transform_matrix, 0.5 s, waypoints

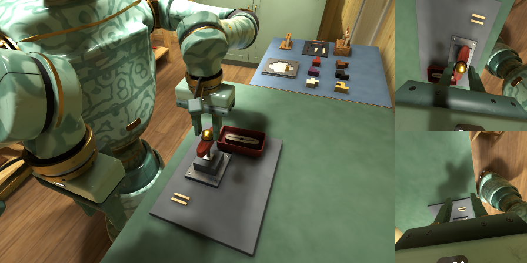R 479 -283 1048, 0 0 -100, -97 -23 0, 44. L 471 -13 1001, 0 0 -100, -97 -23 0, 34. Base. Camera 715 -331 1368, -48 56 -67, 79 60 -6
right matrix: 0.228 -0.974 0.000 0.479 -0.974 -0.228 0.004 -0.283 -0.004 -0.001 -1.000 1.048; gripper: 0.044
left matrix: 0.228 -0.974 0.004 0.471 -0.974 -0.228 0.002 -0.013 -0.001 -0.005 -1.000 1.001; gripper: 0.034
base: 0.000 0.000 0.000

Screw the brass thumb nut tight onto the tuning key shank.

right matrix: 0.228 -0.974 0.000 0.478 -0.974 -0.228 0.003 -0.283 -0.003 -0.001 -1.000 1.048
left matrix: 0.991 -0.135 0.008 0.470 -0.135 -0.991 -0.004 -0.013 0.008 0.002 -1.000 1.002
